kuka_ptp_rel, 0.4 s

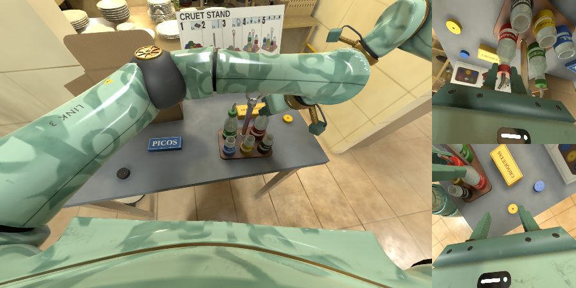R joints 98 59 -87 92 -99 92 -77, 531 -275 153, 7 40 -91, 99 -16 0, 59. L joints 96 -20 -89 73 107 -131 -21, 468 -141 140, 46 20 -86, -38 93 1, 26. Torso joints 307. Base. Camera 146 3 467, 51 2 -86, 4 -100 0

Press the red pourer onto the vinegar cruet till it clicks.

R: PTP_REL {A1 -0.05, A2 -0.08, A3 -0.03, A4 -0.15, A5 0.02, A6 -0.02, A7 -0.07}
L: PTP_REL {A1 -0.18, A2 0.25, A3 0.20, A4 0.24, A5 -0.40, A6 0.34, A7 -0.16}
L: GRIP(38.2)
